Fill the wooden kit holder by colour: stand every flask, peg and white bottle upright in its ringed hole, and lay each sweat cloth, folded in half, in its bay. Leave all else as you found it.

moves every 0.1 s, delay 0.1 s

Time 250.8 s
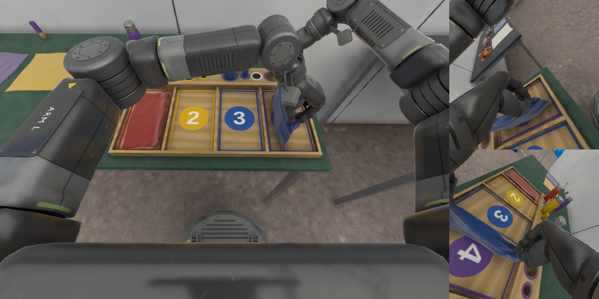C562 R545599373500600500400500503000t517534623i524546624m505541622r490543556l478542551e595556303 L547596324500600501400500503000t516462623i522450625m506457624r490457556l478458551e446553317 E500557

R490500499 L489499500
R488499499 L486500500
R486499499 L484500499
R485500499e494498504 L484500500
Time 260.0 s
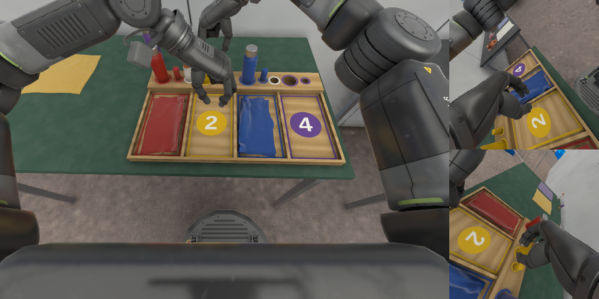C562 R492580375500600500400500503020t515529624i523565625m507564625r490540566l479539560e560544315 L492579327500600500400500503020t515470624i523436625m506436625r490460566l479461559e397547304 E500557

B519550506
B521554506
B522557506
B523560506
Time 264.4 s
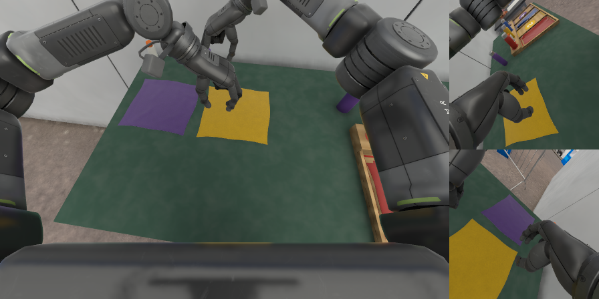C562 R496586376500600500400500505037t515521624i524573625m507573625r490540566l479539560e562547315 L495586328500600500400500505037t515479624i523427625m506428625r490460566l479461559e399550305 E500557

R514523506500503501500 L510524505500503499500
R513522506501503500500 L510523506
R513522506501503500500 L511523506501503500500
R513523506 L510523505501503500500e511510505
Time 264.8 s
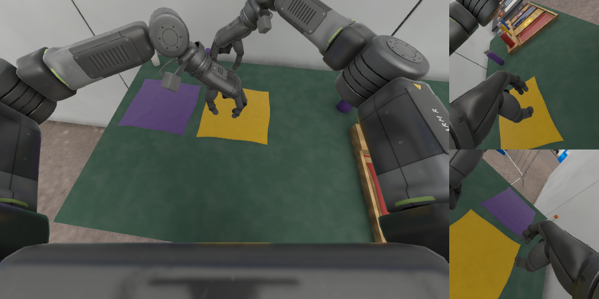C562 R501596379499600500400499509038t515521624i524573625m507573625r490540566l479539560e565553314 L499596331501600500400501509037t515479624i523427625m506427625r490460566l479461559e403556307 E500557

R513523507500502501500 L510523506500502500500e510510504
R512523506500503500500 L510523505500502499500e511512503
R512523505500503500500 L509524505500503499500
R510524504500502500500 L507524504
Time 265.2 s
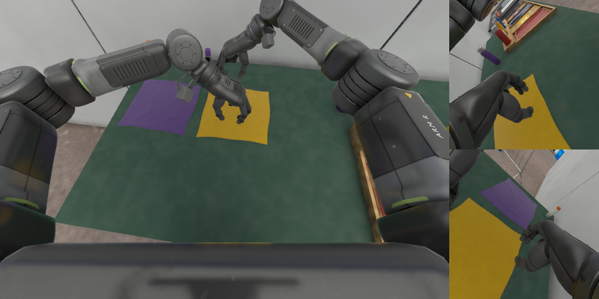C562 R507606383499600500401499513038t515521624i524573625m507573625r490540566l479539560e566558314 L503607334501600500401501513037t515479624i523427625m506427625r490460566l479461559e408561309 E500557

R508525503500502500500 L506525503500502500500
R506525502 L505525502
R505525502 L503524501
R502521500e493507500 L502521500
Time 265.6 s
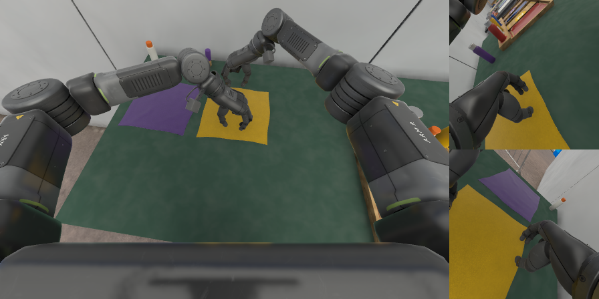C562 R510618384499600500401499515038t515521624i524573625m507573625r490540566l479539560e565564313 L506618335501600499401501515037t515479624i523427625m506427625r490460566l479461559e411568309 E500557

R501516499 L501516500
R501510499501500500500 L500510499
R500506499 L500506499
R500502499 L500503499
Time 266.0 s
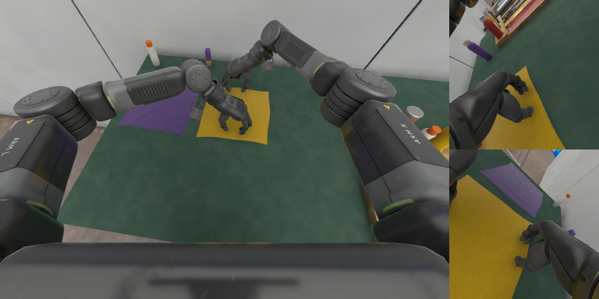C562 R510624385499600500401499515038t515521624i524573625m507573625r490540566l479539560e564567313 L506624335501600499401501515037t515479624i523427625m506427625r490460566l479461559e413572309 E500557

hold
hold
hold
R500500498 L500501499
R500502498 L500502499
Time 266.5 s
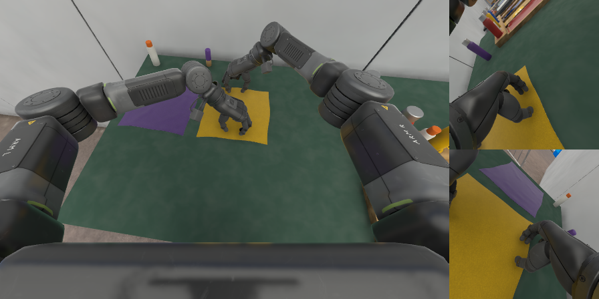C562 R510625385499600500401499515038t515521624i524573625m507573625r490540566l479539560e563567313 L506625335501600499401501515037t515479624i523427625m506427625r490460566l479461559e413572308 E500557

R501503499 L500503499
R500502499 L500503499
R500501498 L500502499
R500501498t500501500i499501500 L500501499
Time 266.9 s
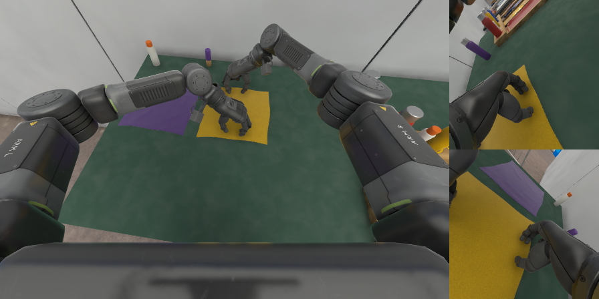C562 R510626385499600500401499515038t515520624i524573625m507573625r490540566l479539560e563568313 L506626335501600499401502515037t515479624i523427625m506427625r490460566l479461559e413573308 E500557

Rt500506499i499499500m500498499r500501499l500500499
Rt501510499i499496500m500495499r500500497l501500497
Rt501514498i500494500m499494499
Ri500495499r500500497 Li501500500
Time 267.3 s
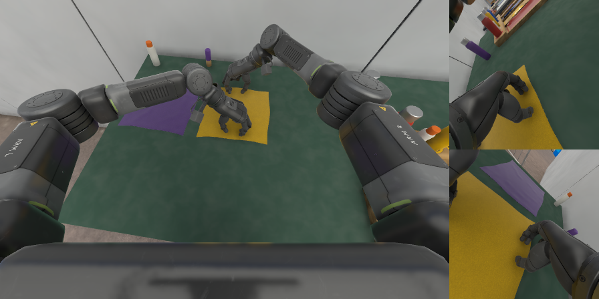C562 R511626385499600500401499515033t515523624i523571625m507570624r490540565l479539558e563568313 L506626336501600500401501515038t515480624i523427625m506427625r490460566l479461559e413573309 E500557

Rt501508499m500497500r500500497l501500497 Lt500499501
Rt500501500i500498500r500500497
Rt500497501r500500497
Rt500500501i500498500m500498500l500501498 Lt500496500i500505500m500504500
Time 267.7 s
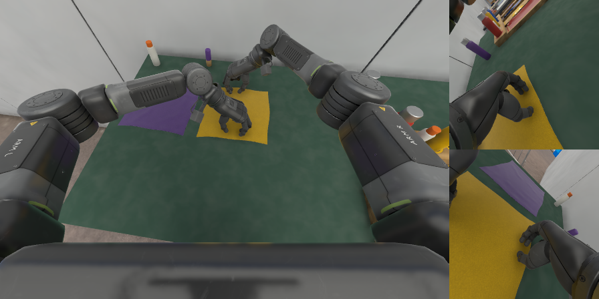C562 R510627385499600500401499515019t516533622i523568624m506566624r490540561l480539555e563568313 L506626336501600500401501515037t515479625i524427625m506427625r490460566l479461559e413573309 E500557

Rt500504500i500496500m500497500r500501498 Lt500494500m500505500
R501500499500500501500t500505499m500497499r500501498l500501498 Li499505500m500505500
Rt500505499i500496500m500497500r500501498 L500502499t500493499i499505500m500505500
R500501499t500506499i500496500m500497500r499501498 Lt500492499i500505500m500505500
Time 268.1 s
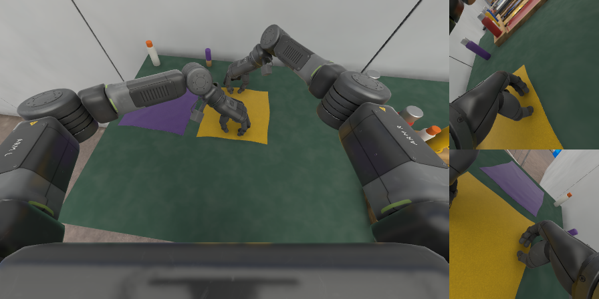C562 R511626385498600500401498515015t516534623i523564625m506563624r491540559l479540553e563568313 L506626336501600500401501515031t515478625i524432625m506432625r490460566l479461559e413573309 E500557

Ri500496499m500497500l500501499 Li500505500m500505500
Rm500497499r499501498 Lt500497499i500505500m500505500
Rt500503499i500496499m500497499 Li500505500m500505500
Rr500501499l500501499 Li500506500m500505500
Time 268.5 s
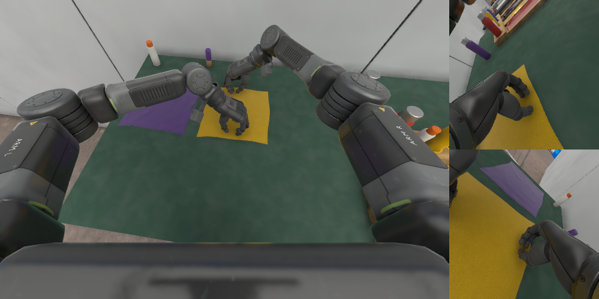C562 R510627385497600500401497515007t516539622i523562624m506560623r490541557l479541552e563568313 L506626336501600500401501515024t515477625i524438626m506438625r490460566l479461559e413573309 E500557

Rr500502499 Li500506500m500505500
Lt500498500i500507500m500505500
Rm500499500 Li500507499m500505500
Rt499494503i500503501m500501502r500497510l501497509 Li500503499m500505500
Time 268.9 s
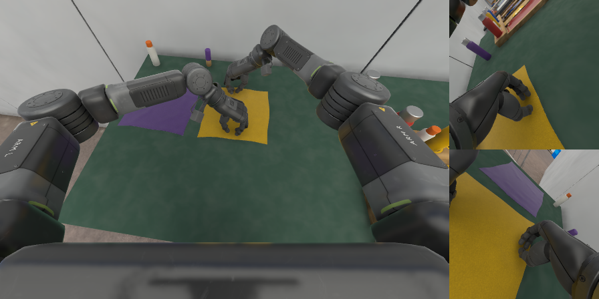C562 R510627385497600500401497515004t516541621i524561624m506558623r490543556l478542551e562568313 L506626336502600500401502515017t515475624i524443627m506444625r490460566l479461559e413573308 E500557

Rt499496503m500500502 Lm500505500
Rm500499502 Lm500505500
Rt500500502m500497501 Lm500506500
Rt500501501m500496500 Lt501494499i499503499m500502498
